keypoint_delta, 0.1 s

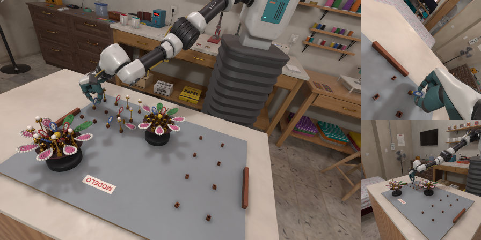R -273 426 622, 3 99 13, -97 0 23, 6, tips 15 30 124, 16 59 125, 7 44 71, -10 41 63, -22 40 57. Base. Camera 475, 10 60 79, 99 -16 0

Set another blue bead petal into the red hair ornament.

R501495501495499501503499498t500503499i501498499m500500500r500500501l500500500 B500500500
